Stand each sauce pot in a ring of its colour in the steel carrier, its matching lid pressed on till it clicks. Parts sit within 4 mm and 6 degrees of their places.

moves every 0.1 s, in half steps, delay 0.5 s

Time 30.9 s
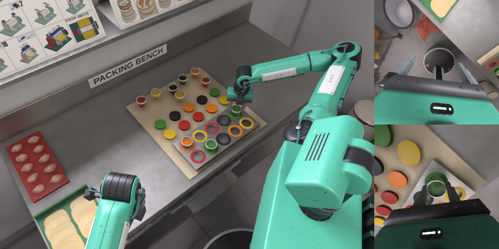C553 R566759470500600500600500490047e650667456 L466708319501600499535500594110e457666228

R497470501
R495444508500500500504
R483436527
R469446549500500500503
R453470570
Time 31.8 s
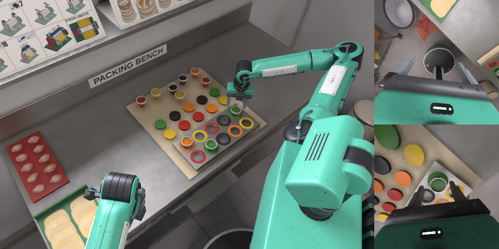C553 R564751473500600500600500490066e650667456 L466708319501600499535500594110e457666228

R442502589
R441502586
R444502581
R456508567
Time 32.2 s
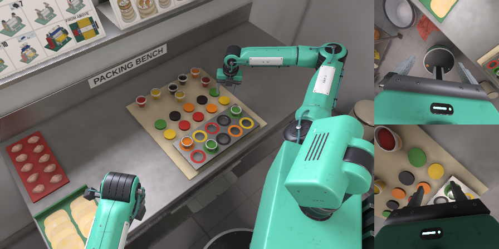C553 R553748490500600499600500490069e639674463 L466708319501600499535501594110e457666228

R469514549
R484518525
R496516507
R503508499
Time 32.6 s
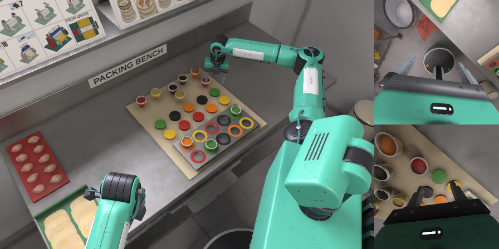C553 R540748510500600499600500490069e623684469 L466708319501600499535501594110e457666228

hold
R501498498502500501500
hold
hold
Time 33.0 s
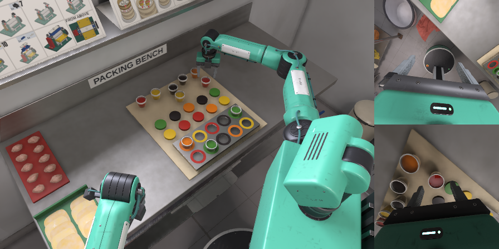C553 R533752521500600499600499490069e611690471 L466708319501600499535501594110e457666227

R500518496
R500540496
R500540496
R502528497
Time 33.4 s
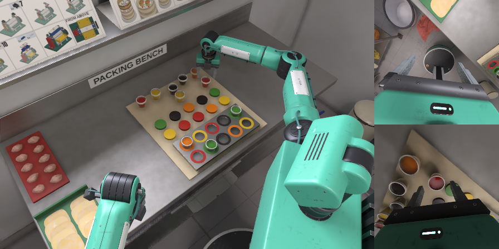C553 R533753521500600500600500490069e611691471 L466708319501600499535500594110e457666227

R501512498
hold
hold
R500496496500500500472
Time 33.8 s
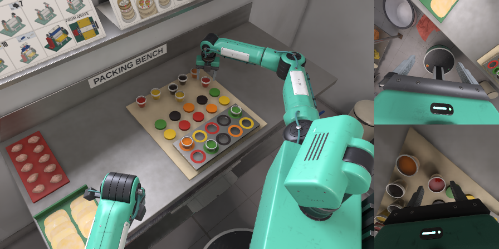C553 R533758521500600500600500490069e611692471 L466708319501600499535500594110e457666227

hold
hold
hold
R502494497
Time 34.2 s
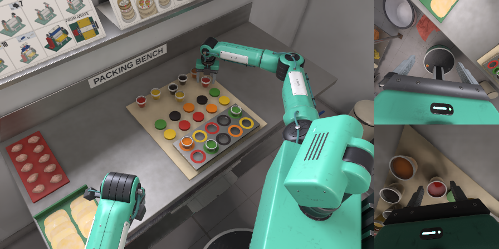C553 R533762521500600500600500490069e610693471 L466708319501600499535500594110e457666227

R503476492500500500493
R502456482500500500504
R506450454
R508456424
R510472402
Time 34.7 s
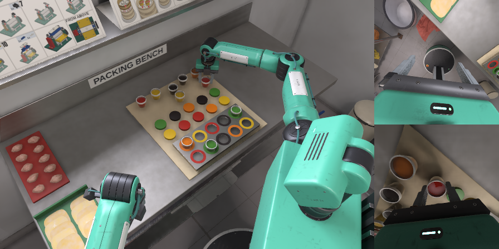C553 R533762521500600500600500490048e610693471 L466708319501600499535501594110e457666227

R509486392
R508494389
R508494389
R509494388
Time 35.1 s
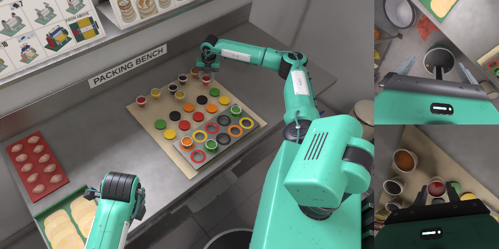C553 R533755516500600500600500490048e614690471 L466708319501600499535501594110e457666227

R509494388
R508494389500500500500
R507496391
R508496394
